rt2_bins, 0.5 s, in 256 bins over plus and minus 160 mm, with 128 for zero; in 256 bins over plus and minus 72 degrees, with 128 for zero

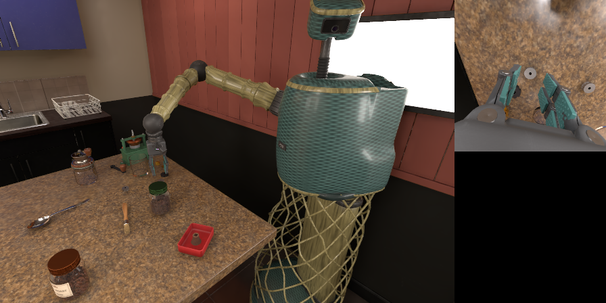R 713 -238 77, 0 0 -100, 100 6 0, 46. Base. Camera 730 838 637, -29 -86 -41, -95 32 0

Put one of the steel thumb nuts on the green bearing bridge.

0 128 128 116 128 128 137 150 128 128 128
